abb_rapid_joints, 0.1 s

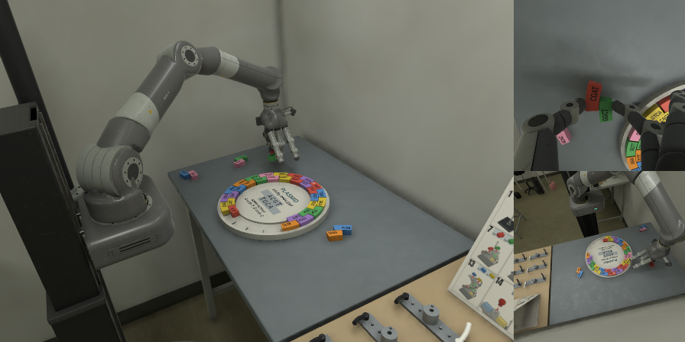R joints -43 59 -27 63 3 74 90, 677 338 71, 0 -2 -100, -7 -100 2, 44, tips 0 -35 176, 30 119 162, 0 32 178, -30 118 163. Torso joints 792. Base. Camera 25 -889 720, 37 80 -47, 88 -46 -9
MoveAbsJ [-43.0,59.4,-26.8,63.1,3.5,74.5,89.9], vmax, fine, tool0;
g_MoveTo 43.8;
Set_thumb [0.0,-35.2,175.8];
Set_index [30.3,119.4,161.7];
Set_middle [0.0,31.9,177.8];
Set_ring [-30.3,117.7,163.1];
Set_torso [792.3];
Set_base [0.0,0.0,0.0];

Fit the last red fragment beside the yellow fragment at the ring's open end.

MoveAbsJ [-43.6,51.6,-24.7,76.2,2.6,67.2,79.9], vmax, fine, tool0;
g_MoveTo 28.7;
Set_thumb [0.0,-24.3,173.8];
Set_index [30.3,111.3,167.7];
Set_middle [0.0,16.4,173.8];
Set_ring [-30.3,110.0,168.8];
Set_base [0.2,0.0,0.0];
